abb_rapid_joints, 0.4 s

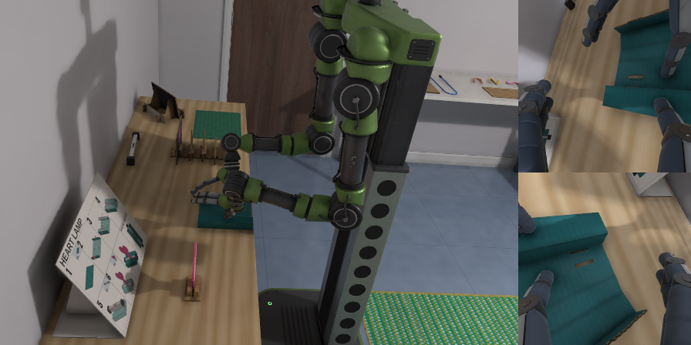R joints -4 -11 102 34 -96 5, 446 -75 52, 54 46 -70, 84 -31 45, 126, tips 0 -75 145, 12 74 147, -12 74 147. L joints -15 -13 110 29 -93 2, 440 19 95, 57 -52 -63, -79 -12 -61, 126, tips 0 73 146, 12 -74 147, -12 -74 147. Torso joints 705. Base. Camera 443 1379 1098, -10 -85 -53, -99 5 10
T_ROB_R: MoveAbsJ [-4.1,-11.5,102.4,34.0,-95.7,4.7], vmax, fine, tool0;
T_ROB_R: g_MoveTo 126.1;
T_ROB_R: Set_thumb [0.0,-75.0,145.3];
T_ROB_R: Set_index [11.5,74.5,146.8];
T_ROB_R: Set_middle [-11.5,73.8,147.1];
T_ROB_L: MoveAbsJ [-14.8,-12.7,110.1,28.7,-93.3,2.3], vmax, fine, tool0;
T_ROB_L: g_MoveTo 126.1;
T_ROB_L: Set_thumb [0.0,73.1,146.0];
T_ROB_L: Set_index [11.5,-73.9,147.0];
T_ROB_L: Set_middle [-11.5,-73.6,146.9];
Set_torso [705.0];
Set_base [0.0,0.0,0.0];

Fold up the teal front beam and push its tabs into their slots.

T_ROB_R: MoveAbsJ [-5.2,-12.6,102.0,32.4,-92.1,3.8], vmax, fine, tool0;
T_ROB_R: Set_thumb [0.0,-86.1,139.9];
T_ROB_R: Set_index [11.5,74.4,146.9];
T_ROB_R: Set_middle [-11.5,73.7,147.2];
T_ROB_L: MoveAbsJ [-15.8,-12.8,109.8,28.2,-92.1,2.8], vmax, fine, tool0;
T_ROB_L: Set_thumb [0.0,81.4,143.0];
T_ROB_L: Set_index [11.5,-73.8,147.0];
T_ROB_L: Set_middle [-11.5,-74.5,147.0];
Set_torso [703.6];
Set_base [0.0,0.1,0.0];
